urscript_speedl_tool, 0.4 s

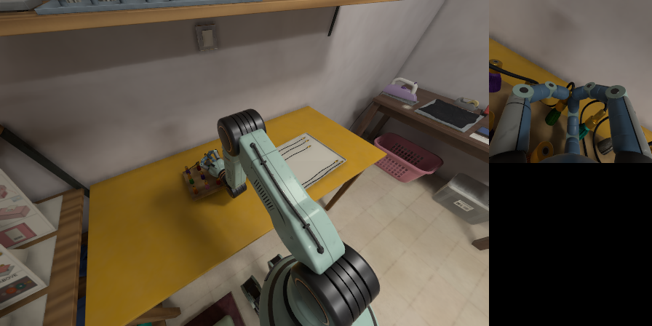R -194 614 587, -63 2 78, 78 0 63, 4, tips 0 -11 131, 8 7 132, -4 8 131. Base. Head -34 49. Camera 713, 0 75 66, 100 0 0

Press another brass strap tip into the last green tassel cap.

speedl(in_tool([0.003, 0.000, -0.001, 0.00, 0.00, 0.00]), a=5)
rq_move(203)
set_thumb([0.000, -0.034, 0.012])
set_index([0.039, 0.023, 0.017])
set_middle([-0.042, 0.020, 0.016])
set_base([0.000, 0.000, 0.000])
set_head([0.00, 0.00])
